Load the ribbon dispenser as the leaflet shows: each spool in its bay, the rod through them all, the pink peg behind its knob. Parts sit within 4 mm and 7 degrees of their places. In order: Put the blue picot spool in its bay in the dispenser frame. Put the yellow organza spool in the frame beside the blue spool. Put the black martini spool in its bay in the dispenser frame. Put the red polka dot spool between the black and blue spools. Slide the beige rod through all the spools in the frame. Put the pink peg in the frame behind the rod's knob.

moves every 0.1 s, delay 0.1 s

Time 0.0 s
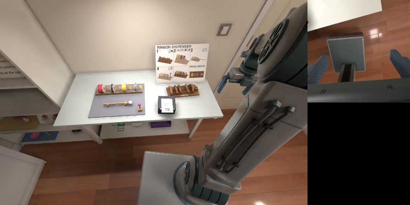C553 R597615353500600500600500490110e553521286

hold
B504500505
B516500517
B531501534
R499501504 B545502550
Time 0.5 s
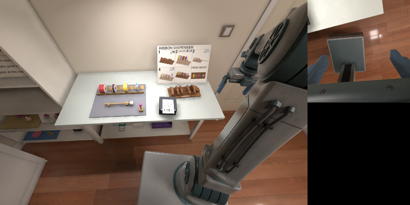C553 R597615353500600500600500490110e553521285

B554503560
B558503564
B558503563
R499500500 B553503557
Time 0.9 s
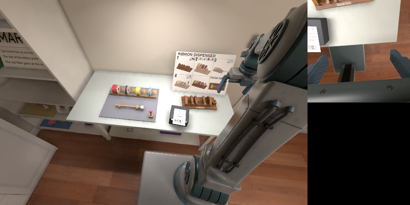C553 R597615353500600500600500491110e553521283

B543502547
B530501531
R501499497 B514501514
R502499497
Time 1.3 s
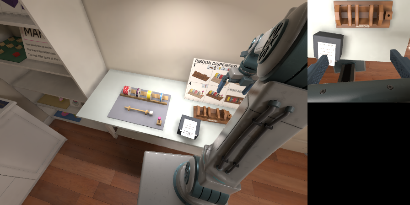C553 R597616353500600499600500491110e553521285

hold
hold
hold
hold
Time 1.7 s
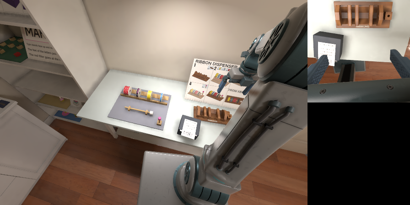C553 R597615353500600500600500490110e553521286

hold
R492504504500500500460 B500500500
R483509509500501500460
R472515515500502500460
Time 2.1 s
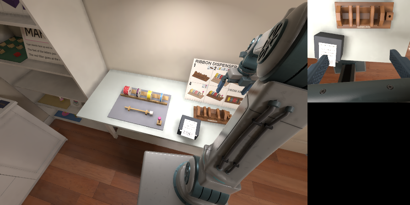C553 R595617354500600500600500490093e552521286

R465519519500503500460
R460522521500503500465
R458522522500502500500
R458522522500502500500
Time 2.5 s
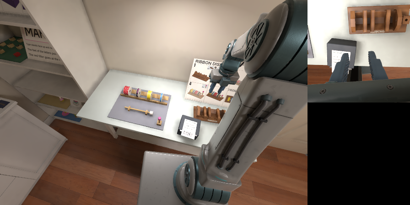C553 R580625362500600499599500486034e550522291

R458522522500503500500
R458523522501503501500
R458523522501502501500
R459522522500502500500
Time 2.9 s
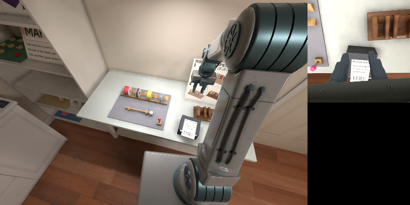C553 R562634371500600500598500483034e546525300

R459522523500502500500
R459522522501503500500
R459522522501503500500
R458522521500502500500
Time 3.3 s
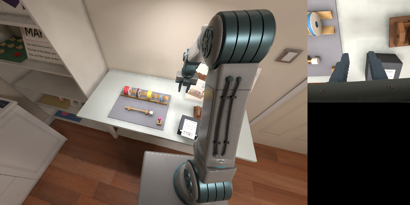C553 R545644380500600500598499479034e540530310

R458522522500502501500
R460521522501503501500
R463520520
R470516515500502500500
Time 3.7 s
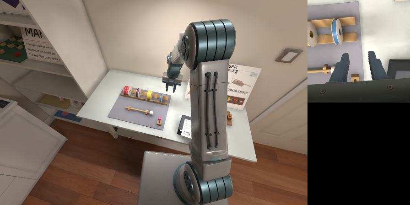C553 R527653390500600500597500475034e532538320

R479511511
R490505506
hold
R500500500
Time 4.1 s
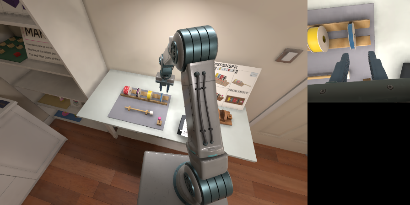C553 R520657394500600500597500474034e527543326

hold
R500502500
R498510504
R495521508
R493533510500499500500
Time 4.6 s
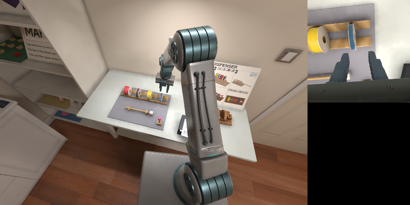C553 R519659394500600500597500474034e527544327

R493539510501499500500
R497536506
R499527502
R500515500
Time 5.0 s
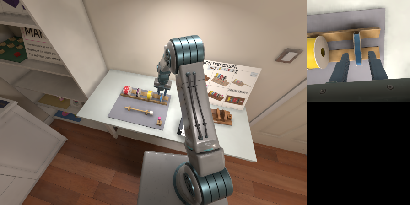C553 R517675398500600500597500475034e524555336

hold
hold
hold
R501500500500500500466
hold
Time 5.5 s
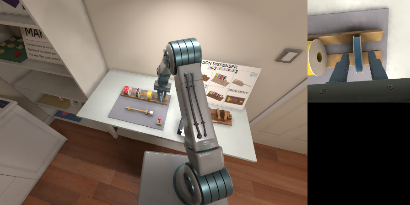C553 R517677398500600500597500475034e524556336

hold
hold
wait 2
R500494500
R500483500
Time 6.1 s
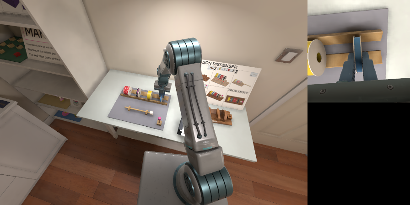C553 R517677398500600500597500475012e524556336

R500468500
R500454499
R507450496
R518455492
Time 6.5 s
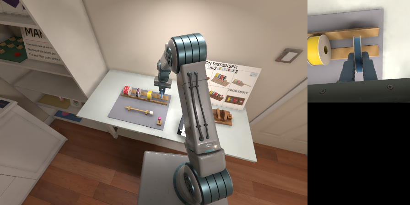C553 R517665398500600501597500475012e525549331

R532469486499499500500
R544485480
R550496477
R552501477500499500500
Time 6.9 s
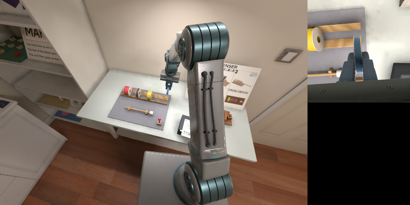C553 R532651391500600500597500476012e535538321

R552502477
R552502476500499500500
R551501476499499500500
R551502477499498500500
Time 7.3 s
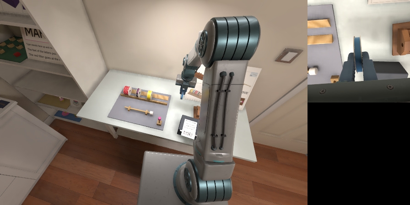C553 R551652382500600500597501477012e543534317

R552502477
R552502476
R551501476500499499500
R550501477
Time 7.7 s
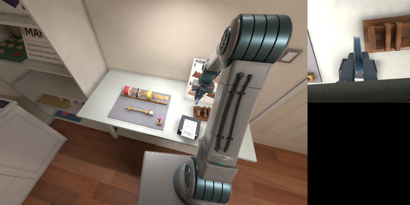C553 R576653371499600500598501479012e555532312

R544501480500499500500
R534501485
R521501491
hold
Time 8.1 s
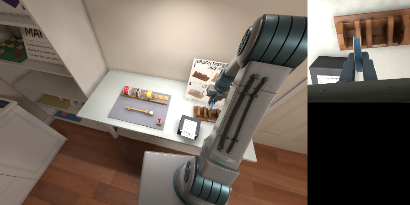C553 R592653364499600500598501480012e562532310

R502500500
hold
R500500500
R500504503500499499500
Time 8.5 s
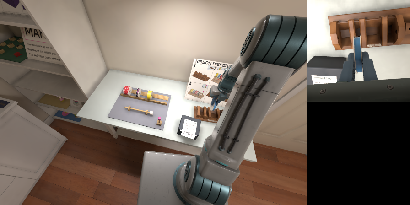C553 R594654363499600500598500480012e562532310

R500512508
R501523510
R501532507
R501533503
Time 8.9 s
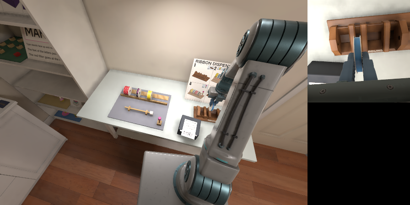C553 R594660366500600499598500481012e563535315

R500528501
R500524500
R500521500e502512513
R500515500
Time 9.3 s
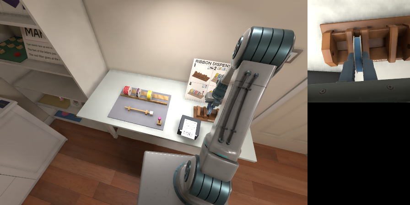C553 R594672367500600500598500481012e567542322

hold
R500501499
hold
R500500500
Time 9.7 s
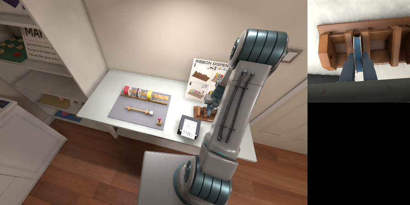C553 R594675367500600500598500481012e567544325

R500500500500499500510
R500500500500499500506
hold
hold
